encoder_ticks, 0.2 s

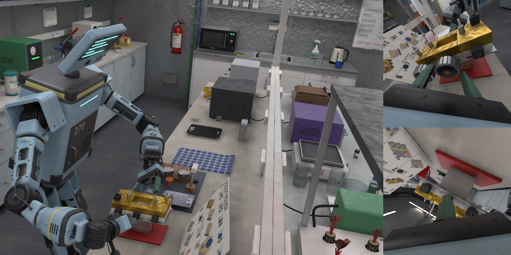R joints 32 50 -7 71 120 -85 51, 476 -395 114, 27 91 -32, -77 1 -64, 0. L joints 71 10 -84 84 64 -16 134, 476 -196 118, 26 -91 -33, -77 1 -63, 65. Torso joints 500. Base. Camera 846 -1487 953, -16 92 -37, 98 20 9
2407,2619,1969,2852,3417,1085,2633,0,2860,2158,1092,2999,2772,1862,3574,65,500,0,0,2048

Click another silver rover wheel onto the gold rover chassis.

2347,2641,2003,2895,3439,1092,2632,0,2880,2213,1076,3054,2786,1846,3565,69,500,0,0,2048
